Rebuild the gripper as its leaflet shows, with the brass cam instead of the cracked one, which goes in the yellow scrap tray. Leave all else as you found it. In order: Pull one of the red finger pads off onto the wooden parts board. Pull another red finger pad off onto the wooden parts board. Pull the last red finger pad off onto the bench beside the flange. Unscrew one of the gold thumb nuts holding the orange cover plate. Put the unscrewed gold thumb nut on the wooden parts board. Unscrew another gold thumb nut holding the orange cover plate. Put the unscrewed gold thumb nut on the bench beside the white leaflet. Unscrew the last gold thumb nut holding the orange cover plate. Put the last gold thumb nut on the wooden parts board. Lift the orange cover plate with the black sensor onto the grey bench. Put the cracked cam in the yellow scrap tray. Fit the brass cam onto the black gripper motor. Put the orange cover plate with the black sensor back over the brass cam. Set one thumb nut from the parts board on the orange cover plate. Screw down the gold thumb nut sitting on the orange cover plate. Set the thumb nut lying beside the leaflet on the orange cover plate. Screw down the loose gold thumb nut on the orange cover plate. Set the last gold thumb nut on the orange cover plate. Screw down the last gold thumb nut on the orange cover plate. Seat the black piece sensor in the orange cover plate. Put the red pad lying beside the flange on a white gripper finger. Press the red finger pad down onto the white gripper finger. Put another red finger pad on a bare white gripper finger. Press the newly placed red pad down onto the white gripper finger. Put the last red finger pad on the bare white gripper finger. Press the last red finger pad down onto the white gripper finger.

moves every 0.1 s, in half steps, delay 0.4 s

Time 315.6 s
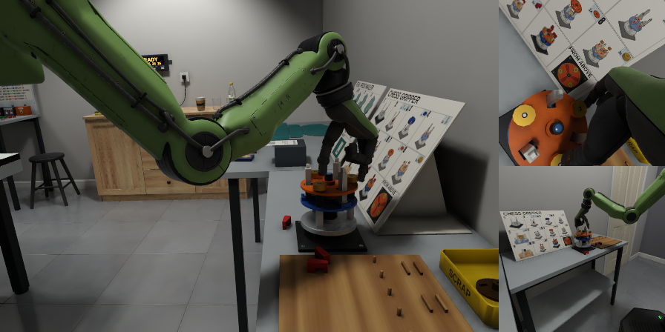C516 R542554411476596485593527526047t515505625i514591625m506544574r490540566e478530370

R480500523500484502500i503494501
R492500529500484500500i503498501
R504502530500486500500i503502501
R514502527500490500500i502505500
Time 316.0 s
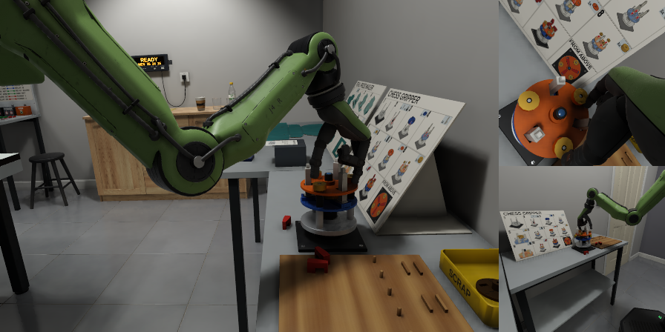C516 R537554408476596486593527526047t515505625i513590625m506544574r490540566e475533368

R521500520i500506500
R525500508500502500500i499508500
R528500500500506500500i498510500
R525500490500510500500i498510499
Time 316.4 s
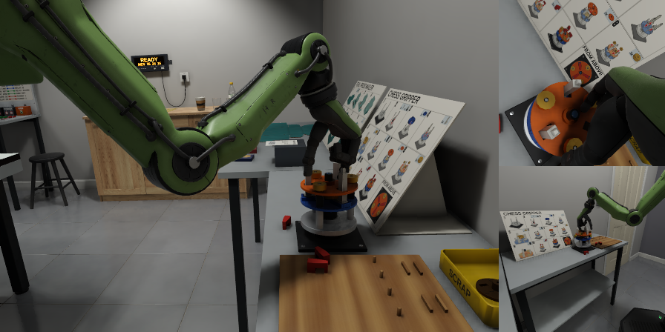C516 R535554413477596483590527535042t515505625i516581626m506544574r490540566e474533371

R520500479500514500500i498508499
R508500473500516500500i497503499
R496500474500514500500i498499500
R486500479500510500500i499497500
